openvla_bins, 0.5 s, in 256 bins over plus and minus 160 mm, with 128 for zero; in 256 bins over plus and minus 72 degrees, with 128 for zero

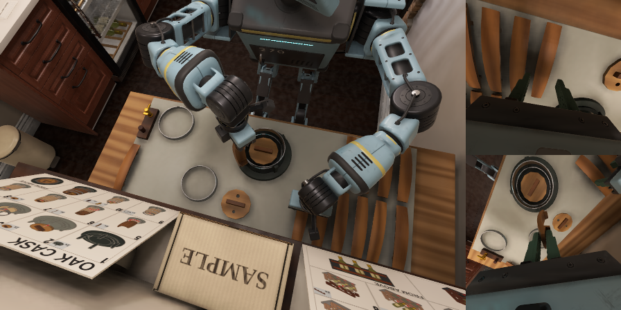R 14 -36 695, 10 35 93, 54 77 -35, 12. L 227 170 803, 12 35 93, -95 -22 20, 51. Base. Camera 929, -11 -35 -93

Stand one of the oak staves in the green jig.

125 75 148 122 107 71 0 127 128 128 128 128 128 118 128 128 128
